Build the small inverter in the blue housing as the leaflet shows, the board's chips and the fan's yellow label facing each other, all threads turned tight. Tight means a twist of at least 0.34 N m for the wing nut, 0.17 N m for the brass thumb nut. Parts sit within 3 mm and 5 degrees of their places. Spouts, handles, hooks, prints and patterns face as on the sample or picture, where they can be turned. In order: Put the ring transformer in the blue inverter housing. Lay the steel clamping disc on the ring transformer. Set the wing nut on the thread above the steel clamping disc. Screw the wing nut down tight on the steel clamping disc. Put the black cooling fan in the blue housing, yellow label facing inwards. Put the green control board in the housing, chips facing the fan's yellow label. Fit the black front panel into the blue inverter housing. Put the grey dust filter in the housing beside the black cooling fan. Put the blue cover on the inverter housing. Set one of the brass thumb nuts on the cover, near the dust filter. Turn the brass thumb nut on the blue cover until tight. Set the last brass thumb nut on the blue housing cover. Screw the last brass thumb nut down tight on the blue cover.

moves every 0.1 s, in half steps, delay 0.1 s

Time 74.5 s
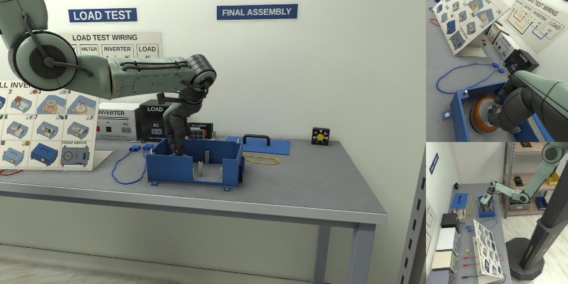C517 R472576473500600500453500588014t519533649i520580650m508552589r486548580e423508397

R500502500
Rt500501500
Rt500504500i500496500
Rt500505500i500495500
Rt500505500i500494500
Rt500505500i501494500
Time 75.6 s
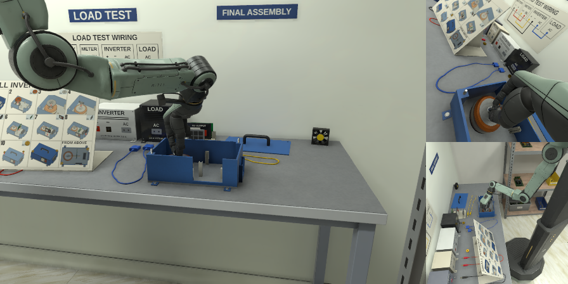C517 R472576473500600500453500588004t519538649i522571650m507552589r486548579e423507397

Rt501512497i501491497
Rt502509498i501493498m500500496r500500497
Rm500500496r500500497
Ri501492497m500500496r500500497
Ri501491497m500500496r500501497
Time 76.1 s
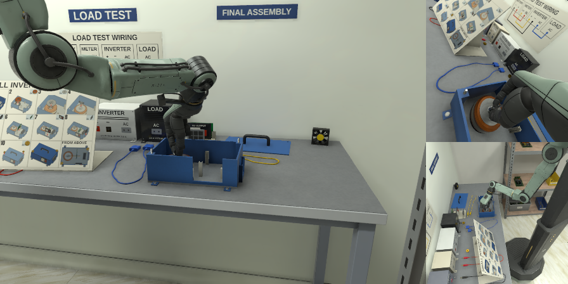C517 R472576473500600500453500588003t519539649i522571650m508552582r487548574e423507397

Rm500500496r500501497
R500500500500508500500m500500496r500501497
R500500500500520500500t502510497m500501497r500501497
R500498500500534500500t502511497
R500498500500548500500i502490497m500501499r500501498
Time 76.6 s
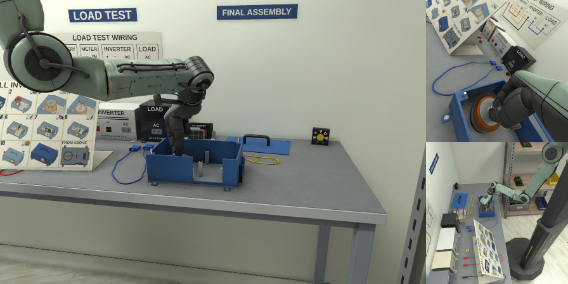C517 R473576473500600500463500593003t519539649i521571650m508553577r487550569e422508395

R500500500500554500500r500502499
R500500500501554499500t504513496i502488496
R500500500500554497500t505509498i500493498
R501498499500552497500t508511497i500491497
R504498499501552499500t511513497i500489497
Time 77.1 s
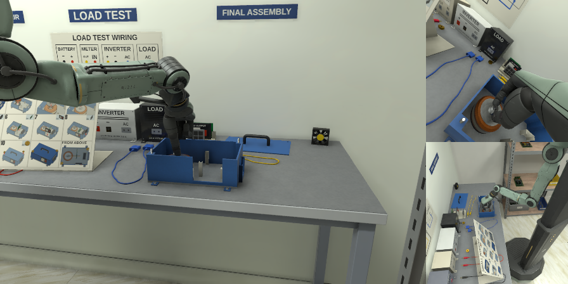C517 R472576472500600500512500599003t511540648i523570650m508554576r487552567e410510387

R504500499501552499500t510514497i501487496
R506498497500544497500t512516497i501486495
R501500499500498500500t514518496i501484494
hold
Ri501484494
